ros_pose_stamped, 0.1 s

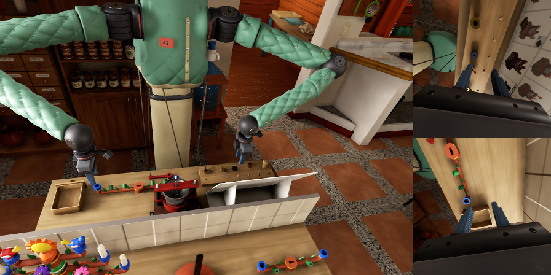R 560 -373 212, 0 0 -100, 100 0 0, 43. L 469 281 141, 0 0 -100, 100 -1 0, 42. Base. Camera 1236 -126 975, -73 21 -65, 21 97 9
right_pose: {position: {x: 0.5599, y: -0.3730, z: 0.2123}, orientation: {x: -0.709, y: -0.705, z: 0.000, w: 0.001}}
right_gripper: {position: 0.0429}
left_pose: {position: {x: 0.4687, y: 0.2814, z: 0.1406}, orientation: {x: -0.710, y: -0.705, z: 0.000, w: 0.001}}
left_gripper: {position: 0.0423}
base: {forward: 0.0000, left: 0.0000, turn_left: 0.000}

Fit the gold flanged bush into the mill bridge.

right_pose: {position: {x: 0.5599, y: -0.3725, z: 0.2123}, orientation: {x: -0.709, y: -0.706, z: 0.000, w: 0.001}}
left_pose: {position: {x: 0.4474, y: 0.3362, z: 0.1066}, orientation: {x: -0.709, y: -0.705, z: 0.000, w: 0.002}}
